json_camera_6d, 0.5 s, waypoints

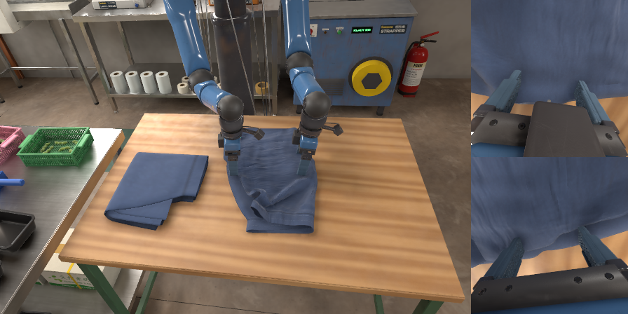R -5 15 1133, 4 72 70, 0 70 -72, 89. L 218 14 1097, -6 73 68, 12 -67 73, 90. Base. Camera 786, -8 -74 -67
{"right": {"position": [-0.005, 0.015, 1.133], "rotation": [0.999, -0.027, -0.031, -0.004, 0.697, -0.717], "gripper": 0.089}, "left": {"position": [0.218, 0.014, 1.097], "rotation": [-0.991, -0.127, 0.046, 0.120, -0.672, 0.731], "gripper": 0.090}, "base": [0.000, 0.000, 0.000]}

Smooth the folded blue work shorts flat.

{"right": {"position": [-0.002, 0.024, 1.125], "rotation": [0.994, 0.038, -0.099, -0.097, 0.690, -0.717], "gripper": 0.069}, "left": {"position": [0.218, 0.014, 1.097], "rotation": [-0.990, -0.132, 0.041, 0.120, -0.674, 0.729], "gripper": 0.090}, "base": [-0.001, -0.001, 0.000]}
